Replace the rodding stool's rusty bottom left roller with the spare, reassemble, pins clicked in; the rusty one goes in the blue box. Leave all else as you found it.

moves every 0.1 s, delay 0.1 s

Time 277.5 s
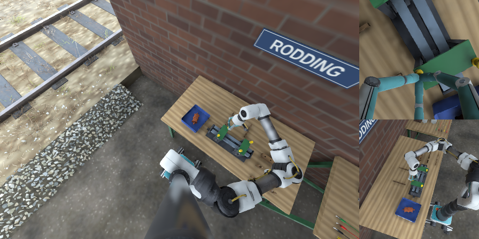C569 R605736323500600501401500513000t500494699i506503699m494503700e639670241

hold
R499509499i498500500
Ri498500501
Ri497500501m502500500
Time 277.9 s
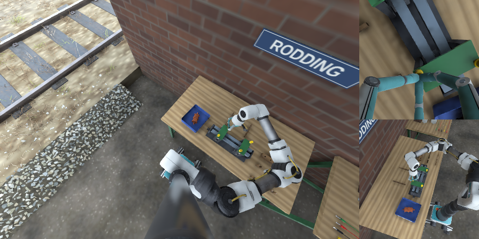C569 R605737324500600500401500513000t500494699i506503699m494503699e639670242

Rm502500501
R499503499
R499491499
R492480495i500501500m500501500
R481469487m501500499
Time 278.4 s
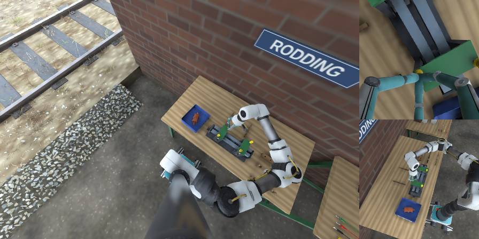C569 R605736323500600500401500513001t500493700i505504701m494504701e639669241

R465469477i500500499
R453478468
R448489464
R448497464
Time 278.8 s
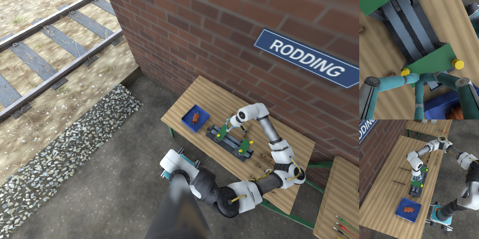C569 R594728315500600500401500513001t500493700i506504700m494504700e639667240

R457506470
R472515481
R486521491
R495522497
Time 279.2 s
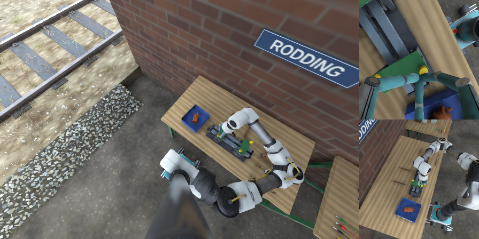C569 R581731306500600500401500514001t500493700i506504700m494504700e639670240

R498521499
R498521500
R498518500
Ri499499500
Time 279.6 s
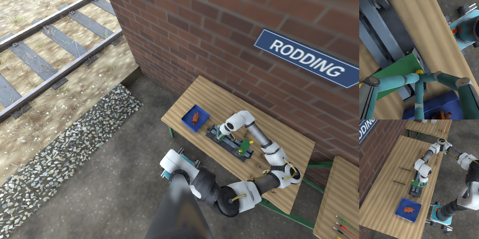C569 R581737307500600500401500514001t500493700i506503699m494503699e638673240

Rm501499501
Rt500502500i499499501
Rt500503500
Rt500504500i499499502
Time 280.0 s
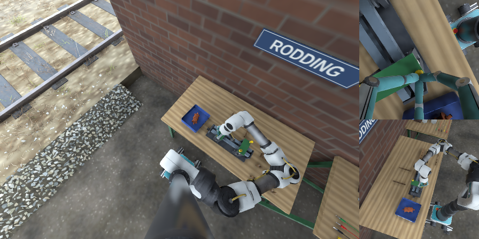C569 R581737307500600500401500514001t500492700i506503700m494503700e639673240

R499507500
R499498500e502494497
R500487498t500501499i500501499m500501499e503490496
R509476492t500502498
R520468483t500500499
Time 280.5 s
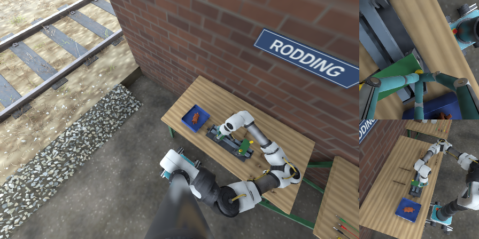C569 R581736306500600500401500513001t500493700i506504700m494504700e639670239

R534473471
R545484463m501499500
R551492459
R553496457
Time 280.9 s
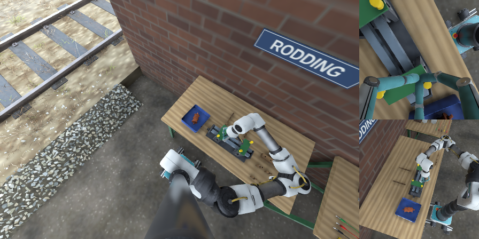C569 R593728297500600500401500513001t500493699i506504699m494504699e643666221

R552496458
R551497459i499499500
R547501462
R541505467
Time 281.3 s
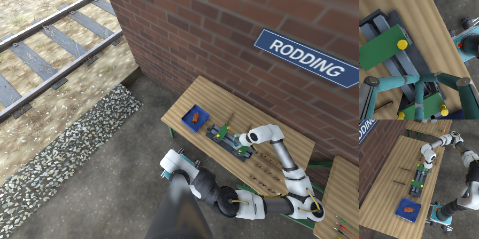C569 R611727283499600500401499513001t500493699i506504699m494504699e642663199

R527512478
R514518488
R504522496
R500522500
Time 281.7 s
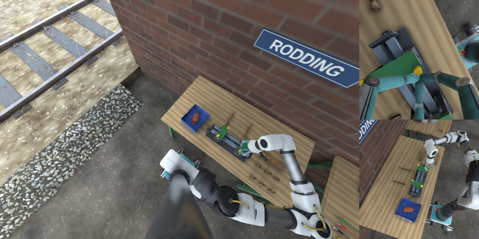C569 R620732276499600500401499513001t500493699i506504699m494504699e640663191

R498520500
R498518500
R498517499t500501501i500500501m500500501
Ri500500502
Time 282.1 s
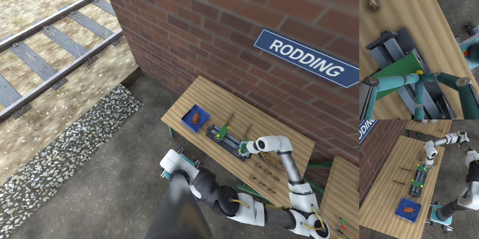C569 R621737277500600500401500513001t500493699i506503699m494503699e641664191

Rt500502502m500500502
Ri499500503m500499502
Rt500502501
Rt500502500
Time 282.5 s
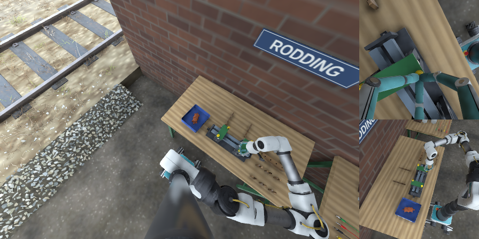C569 R621737277501600500401500513000t500493701i506503700m495504700e641664191

hold
R498507501
R498496501e500495496
R502484503t500501498i500500498m500500498
R513473510i500501497
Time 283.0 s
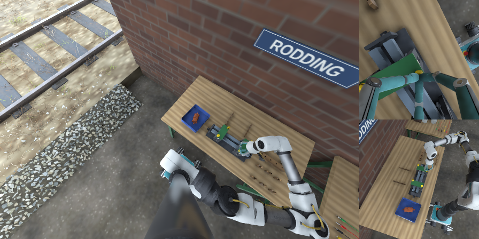C569 R621736276500600500401500513001t500494701i506503701m494503701e640663190

R525468519i500500497m501500498
R538475529i500500499
R547486535i500499501
R549495536t500500501m500499501
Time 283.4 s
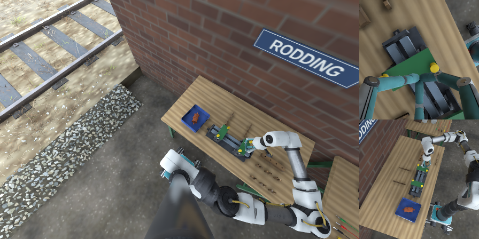C569 R632728284499600500401499513001t500494699i506504699m494504699e642662197

R543503531
R529511520
R514518511i499500500
R504522504
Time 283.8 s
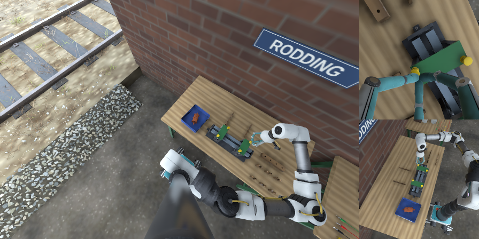C569 R643731292499600499401499513001t500493700i506503700m494503700e642664204

R500522501
R499520500
R498518499e499504497
R499518499t500501499i499499500m501499499e500501498
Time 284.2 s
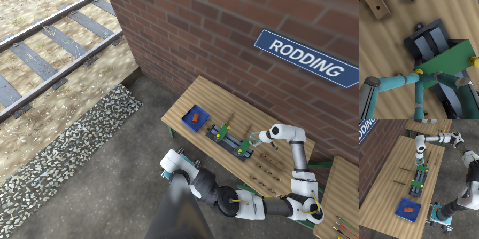C569 R645736293500600500401500513001t500493700i506504700m494503700e643666205

Ri499498500m502499499e500501498
Ri498498500
hold
Ri497498501
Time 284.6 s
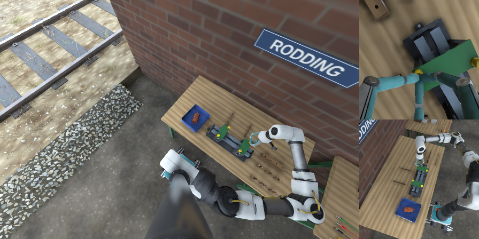C569 R645737293500600500401500513001t500493699i506503699m494503699e644665205

Rt500501501m502499501
R499501499i499499501m501499501
R499490499t500499500i501500500m499500500
R497474497i501501499m499501499
R494456493t500497499i503502499m497502499
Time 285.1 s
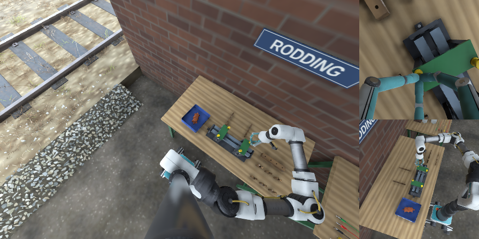C569 R644735292500600500401500513002t500493699i506504699m494503699e642664204

R487447485t500491500i508505500m492505500
R480447477t500486501i512507501m488507501
R478456475t500482501i515509501m485509501
R481465478t500482500i516509500m484509500
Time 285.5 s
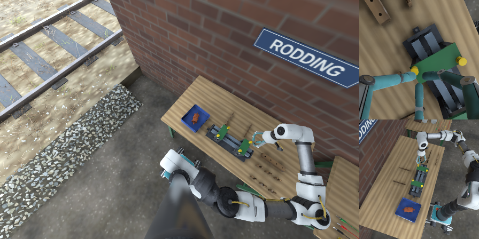C569 R639718287500600500401500513030t500478700i518511700m482511700e642659199

R486478485t500482500i516509500m484509500
R492488492t500486500i513508500m486508500
hold
Ri504502500m496502500
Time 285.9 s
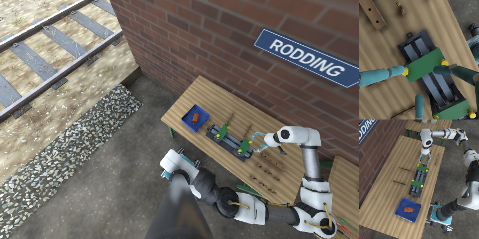C569 R636713283500600500401500513067t500460700i534520700m466520700e642657196

hold
hold
hold
hold
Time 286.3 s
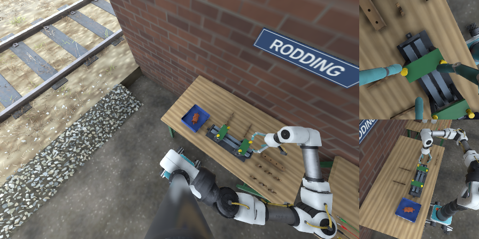C569 R636713283500600500401500513071t500458700i536521700m463521700e642657196

hold
hold
hold
hold
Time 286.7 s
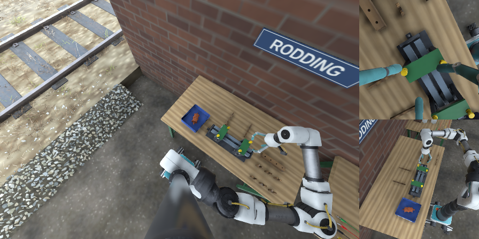C569 R636713283500600500401500513071t500458700i536521700m463521700e642657196

done
